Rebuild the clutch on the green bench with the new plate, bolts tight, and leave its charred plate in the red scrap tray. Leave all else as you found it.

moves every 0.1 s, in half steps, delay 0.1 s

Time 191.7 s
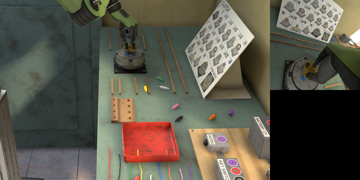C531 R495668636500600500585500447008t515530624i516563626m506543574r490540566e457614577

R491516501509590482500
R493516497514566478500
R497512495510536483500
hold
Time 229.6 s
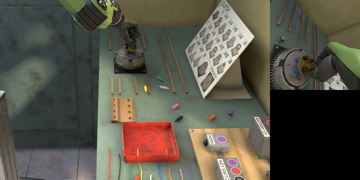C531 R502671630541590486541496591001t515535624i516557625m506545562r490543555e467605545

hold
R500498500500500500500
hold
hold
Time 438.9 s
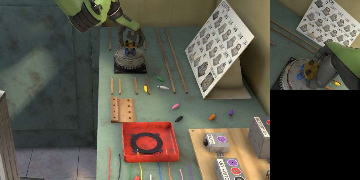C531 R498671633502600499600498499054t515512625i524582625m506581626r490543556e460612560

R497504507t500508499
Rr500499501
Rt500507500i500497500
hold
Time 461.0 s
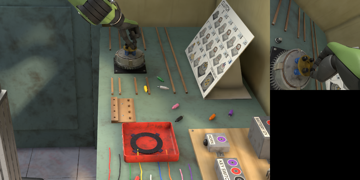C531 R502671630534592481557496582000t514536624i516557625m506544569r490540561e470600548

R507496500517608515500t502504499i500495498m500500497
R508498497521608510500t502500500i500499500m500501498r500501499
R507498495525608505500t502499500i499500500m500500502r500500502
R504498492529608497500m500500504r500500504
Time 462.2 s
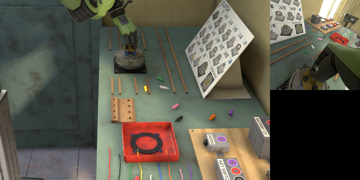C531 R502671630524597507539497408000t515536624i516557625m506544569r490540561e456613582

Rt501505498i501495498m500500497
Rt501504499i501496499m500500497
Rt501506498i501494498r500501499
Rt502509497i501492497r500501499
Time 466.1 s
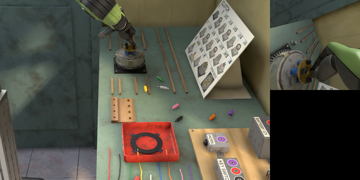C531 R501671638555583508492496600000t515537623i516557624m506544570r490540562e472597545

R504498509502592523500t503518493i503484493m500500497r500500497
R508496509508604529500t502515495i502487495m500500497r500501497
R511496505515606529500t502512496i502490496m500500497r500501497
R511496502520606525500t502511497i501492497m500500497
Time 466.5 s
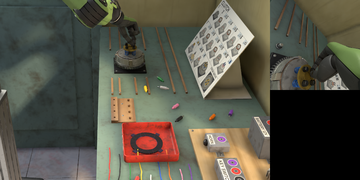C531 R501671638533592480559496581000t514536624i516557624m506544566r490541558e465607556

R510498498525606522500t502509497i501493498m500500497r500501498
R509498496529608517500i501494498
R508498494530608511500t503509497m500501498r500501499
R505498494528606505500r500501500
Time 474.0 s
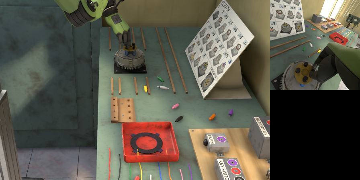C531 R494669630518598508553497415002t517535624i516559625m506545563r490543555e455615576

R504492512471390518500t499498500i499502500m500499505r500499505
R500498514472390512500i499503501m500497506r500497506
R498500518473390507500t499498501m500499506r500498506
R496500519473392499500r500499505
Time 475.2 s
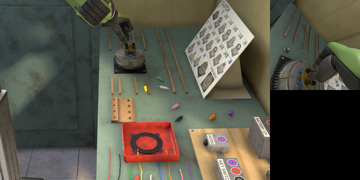C531 R493668637545589494522495597006t515532625i515562626m507543574r490540566e470600547

R497520492500424476500
R499516496502452482500
R499508498502478492500
Rt500499500
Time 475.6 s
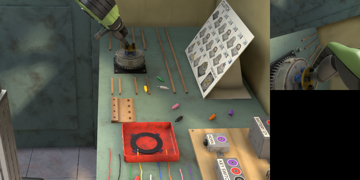C531 R493671637556580522467497594005t515532625i515562626m507543574r490540566e473594542

hold
R500500500500500500500
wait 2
Rt500503499i500497499
R499500498499504503500t501510497i502489497m500500499r500501499
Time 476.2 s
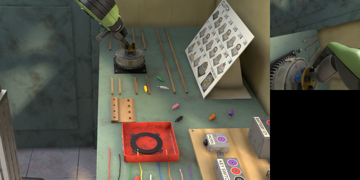C531 R493671637556579524464497593005t515533624i515561625m507543574r490540566e473594542

R500500500499512506500t502518494i503482493m500500497r500500497
R499500503498522508500t503524491i504478490r500500497
R500498507499544516500t503520492i504480491m500500497r500500497
R501498509500566522500m500500497r500500497
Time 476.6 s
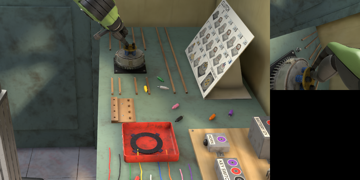C531 R493672637555582517475497597000t515537623i517557624m507543571r490540563e472595542

R504498509502586528500i503482492m500500497
R506496508503600529500t503517493i503484493m500500497r500500497
R507496507510608532500t503516494i501485494m500500497
R508498504516608530500t503515494i499486494m500500497r500501497
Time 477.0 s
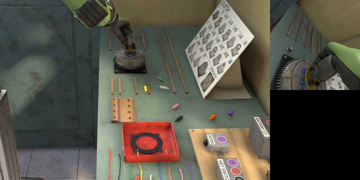C531 R494672637534593486547496588000t514536623i517556624m507544567r490540559e465606551

R509496499524608527500t504514495i502487495m500500497
R508498497528608522500i502488495
R507498495530610518500t504513496m500501498r500501499
R507498495528610512500i502488496
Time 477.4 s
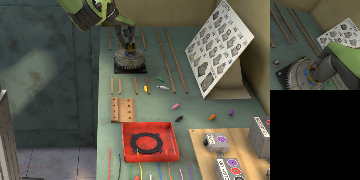C531 R494672637509599487592497539000t514537623i516557624m507544564r490541557e461610559

R504498495522610507500i502487495r500501499
R502500496517610503500r500501499
R502500496512610499500i502488496
R499500498508608494500t502512496i502489496
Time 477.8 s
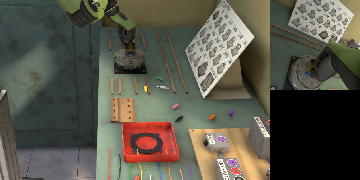C531 R494672637499600500592501462000t515537624i516557624m507545563r490543556e457614572

R499500498506602488500t502511496
R497500499506590484500t502510496i501490496
R496500498509568482500t502509497
R496500498509548482500
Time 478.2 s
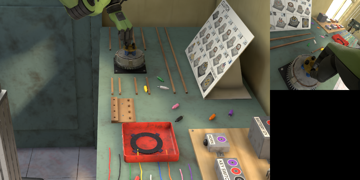C531 R494672637509600503548499412000t515537623i516558625m507545563r490543556e453613588

R498500497506526488500t502512496i502487495
Rt503515495i503486495
R500500500i503485495
hold
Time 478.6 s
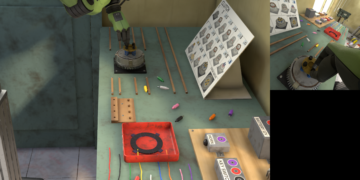C531 R493672637516599505533499406000t516537624i517557625m507545563r490543556e451613591

Rt502511496i501489496
R500498500500498500500t500504499i500496499
R503498501498494504500t500499500i500501500
R503492501492478510500t500498500i500502500
R506484501490456517500i500501499
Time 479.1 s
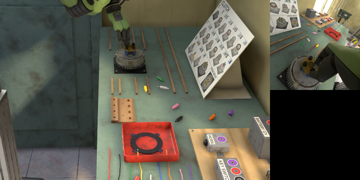C531 R493671637515599504535499406001t516535624i517558625m507545563r490543556e452612591

R508482497490428517500
R509484496490404514500m500500501r500500501
R508490494490392510500t499499501i499502501m500499505r500499505
R508496494485390506500t499498501m500500506
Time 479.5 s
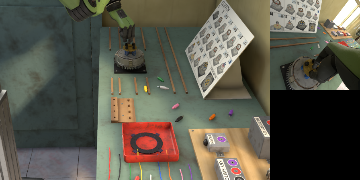C531 R495668637503600501573499432002t516534624i517559624m507545563r490543556e455613582

R510500493478390500500i499502501m500500504r500499505
R511500495472392498500t500499500i499501500m499498504r500499505
R510500493468392493500t500499500i499501500m499499504r500499505
R509502492466392487500m499500505
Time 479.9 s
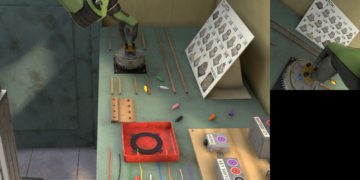C531 R497668635505599488600496505005t515532625i516561625m507543569r490541562e461611565

R509502489470392482500m500500502r500499502
R506502488475394478500m500501502
R504504485480392478500
R504504485485392479500
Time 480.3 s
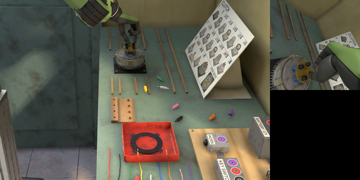C531 R500667632530593480567494574005t515532625i515562625m506543573r490540566e468603552

R503510486487392482500
R499516488491396484500
R499520491496412488500
R500518493503436491500
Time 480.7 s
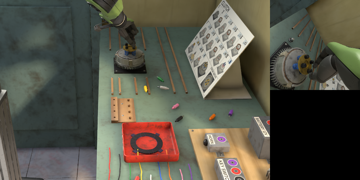C531 R501669630551586504496498600006t515532625i515562625m506544574r490540566e478587543

R499510496505464497500
hold
hold
R500500500
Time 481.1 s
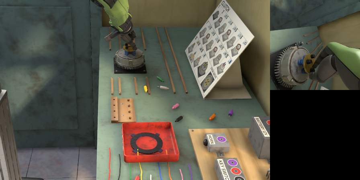C531 R501671630550584521466497594006t515532625i515562625m506544574r490540566e479585542

Rt500503500i500497500
R500500500500502500500t501507498i501494498m500500499r500500499
R500500500500504500500t500503500i500497500m500499500r500501500
R499500503498512501500t500508498i501493498m500500499r500500499
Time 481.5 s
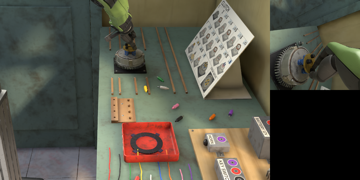C531 R501671630550584520467497594001t515535624i516558625m506544574r490540566e479585542

R498498504497522502500t501514495i502487495m500500497r500500497
R499498506497544507500t502517494i503484494m500500497r500500497
R500498507501566512500t502513495i502488495m500500497r500500497
R501498509504586517500i502489496m500500497r500500497
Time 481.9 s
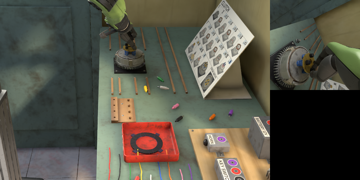C531 R502672630550587504496497600000t515536624i516557625m506544571r490540563e476589543

R503498508507600517500t501511496i501490496m500500497
R506496508508606519500t501511497i501491497m500500497r500500497
R507496507511608519500i502490497m500500497r500501497
R509496503514608517500t503511497m500500497
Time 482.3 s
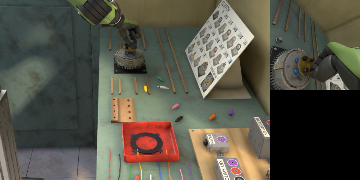C531 R502672630534592481557496582000t513536624i516557625m506544568r490540559e470600548

R509498499517608515500i501492497m500500497r500501498
R508498497521608510500t504508498i500494498m500500497r500501498
R507498495525608505500t504506498i500496498m500501498
R505498494529608497500t505504499i501497499r500501500
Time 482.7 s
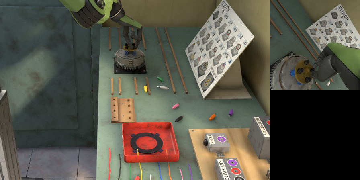C531 R502671630508597478598496519000t513536624i516558625m506544564r490542557e463609562

R503498493532608490500t503500500i500499500m500500502r500500502
R500500493535606483500t504503499i501496499m500499504r500499503
R497500492536606478500t503505499i501492498m500499502r500500502
R497500492533598474500t502506499r500501500
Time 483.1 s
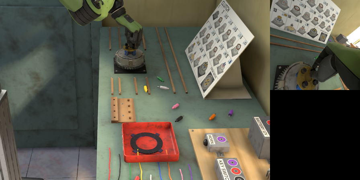C531 R502671630506600498583494444000t515536624i516559625m506544566r490542559e459612573

R497500495528586473500t501506498m500501498r500501498
R496500498520568479500i501494498
R497500499511548485500t500504499i500496499
R499500498504524492500t500503500i500497499m500500501r500499501
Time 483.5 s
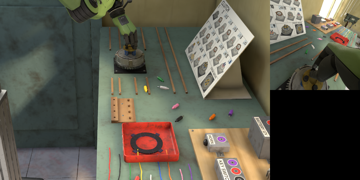C531 R501671630524597507539497408000t516536624i516558625m506545565r490543557e456613581

R499500498t501502500m500499502r500499502
Ri500498499m500499503r500499503
R500500500500500500500t501502499m500499503r500499503
Ri500499500m500500502
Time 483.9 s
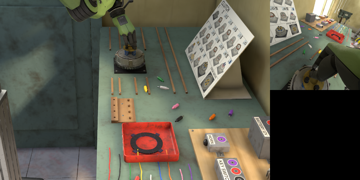C531 R501671630527596507533498406001t516535625i516558625m507544567r490541560e455613583

R500500500500498500500t500501500m500500499r500500499
R500498500498494501500t500499500i500501500r500501498
R502492499495478506500t500498500i500502500
R504484499487458514500t500497500i500503500
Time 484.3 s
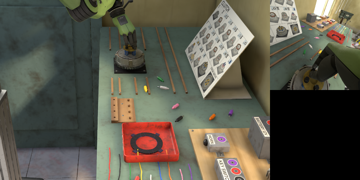C531 R501671630525596507536497407002t516534625i516559625m507544567r490542559e455613583

R507482503478430520500
R507482507469406526500t500498500m500500502r500499503
R504490509465396527500m500499503r500499505
R502496513466392521500t499500500m500498504r500499505
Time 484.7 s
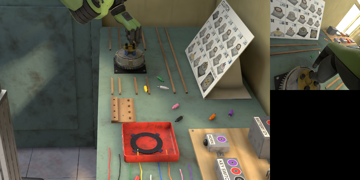C531 R502668630508600499579493440006t516532625i516562626m507543568r490541560e459612576

R498500518469392514500m500499503r500499504
R496500519470392506500m500500502
R495500521473392499500m500501502
R494500519474392494500r500500501
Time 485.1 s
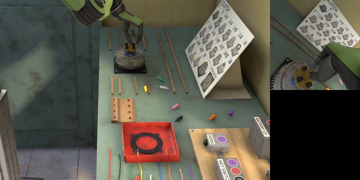C531 R502668633508598481599495514005t515532625i516562626m507542571r490540565e462610567

R491502516475392488500m500501502
R490502514476392483500
R488504511480394478500m499501502
R490506507485392474500
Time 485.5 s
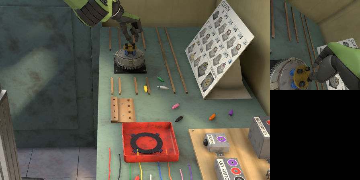C531 R501667637538591481552495585006t515532625i516562626m506543574r490540566e468604553

R491510501492392474500
R494516495497396475500
R497520492502414482500
R500520493505436487500
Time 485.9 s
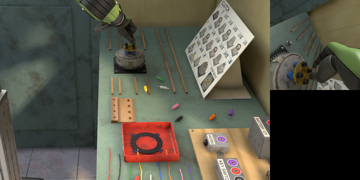C531 R501670638556582514483496598006t515532625i516562626m506544575r490540566e474594545

R499512496505466494500
hold
hold
R500500500500500500500
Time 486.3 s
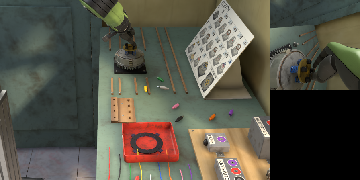C531 R501671638556580524468494594005t515532624i516562626m506544575r490540566e474593543

Rt501499500
hold
Rt501502500i500497500
Rt501507498i501493498m500500499r500500499
R502502499500504500500t501516495i502484494m500500497r500500497
R500500500498512504500t503524491i504478491
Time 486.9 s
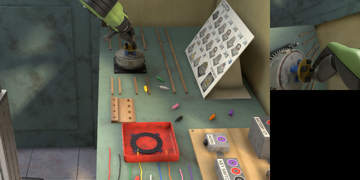C531 R501671638556580524468494594002t515534624i516559625m506544574r490540566e474593544

R499500503496524505500t502514495i502487495m500500497r500500497
R500498507495544511500t502512496i502489496m500500497r500500497
R501498509496564515500t502511496i502490496m500500497
R504498509498584521500m500500497r500500497
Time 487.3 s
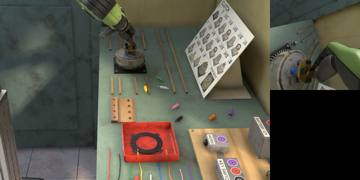C531 R501672638556582513485495599000t515536624i516557624m506544571r490540562e473595545

R506498508503598525500
R509496506511606529500m500500497r500501497
R509496503517608527500t503513496i502488496
R510496500524606525500m500500497r500501498
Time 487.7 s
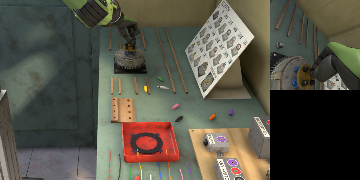C531 R501672638537591482550496587000t515536623i516557624m506544568r490540559e466606554

R509498499528606519500t503514495i502487495m500500497r500501498
R508498494529608514500t502513495i501488495
R507498495528608509500t502512496i501490496m500501498r500501499
R505498494527608503500t503510497i501490497r500501499
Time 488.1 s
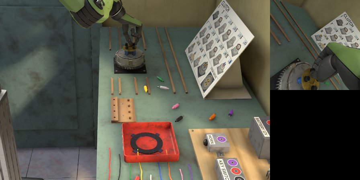C531 R501671638508598483596497527000t514537623i516557625m506544564r490542556e461611566

R503498493523608498500
R501500494519608496500i502490496
R499500496516606491500t502509497i501491497
R498500497513600486500t502508497i501493497
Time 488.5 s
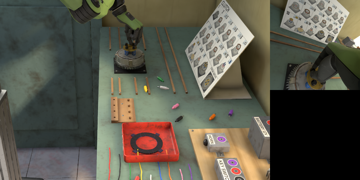C531 R501671638500600499588499452000t515536624i516557625m506545563r490543555e458612580

R496500498510588483500t502508498
R496500498509568484500i501492497
R496500498505546487500t502510497i502489496
R499500498504524492500t502511496i502487495
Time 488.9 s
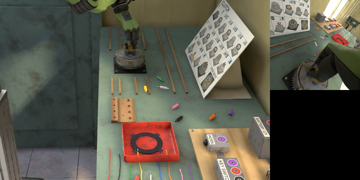C531 R501672638511599504543499410000t515537624i516558625m506545563r490543555e454609593

Rt502512496i502488496
Rt502511496
R501500497500500500500
Rt501508497i501491497
R500498500500498500500t500503499i500497499
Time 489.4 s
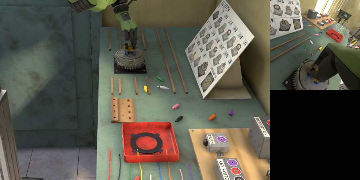C531 R501672638515599504533499406000t515536624i516557625m506545563r490543555e454609595

R500498500499494503500t500499500i500501500
R502492499496478508500t500499500i500502500
R504484499492456513500
R503480498490428514500
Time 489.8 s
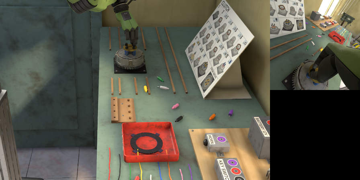C531 R501671638511599503543498410003t515534624i516559625m506545563r490543555e454609594

R501484497487406514500t500499500m500500501r500500501
R495490493484394511500t500498500i499502500m500498504r500499505
R493496493481390508500m500497506r500498508
R487500492476390504500t500498501i499502501m500499504r500498508
